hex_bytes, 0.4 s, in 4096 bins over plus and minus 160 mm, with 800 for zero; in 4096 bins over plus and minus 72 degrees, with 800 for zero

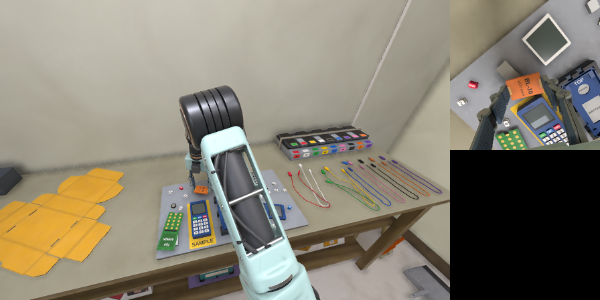R -107 596 560, 0 100 0, 99 0 -15, 62. Base. Camera 659, 0 57 82, 100 0 0

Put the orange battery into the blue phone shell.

5F7A6777C80280E377935800800800
